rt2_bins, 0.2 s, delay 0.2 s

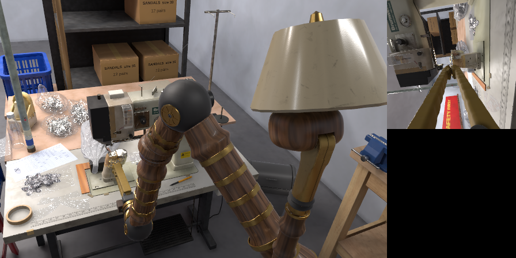R 370 855 155, 71 71 0, 0 0 -100, 2. Camera -536 227 1061, 80 27 -53, 36 -93 7

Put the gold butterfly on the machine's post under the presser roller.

0 133 131 129 128 128 128 255
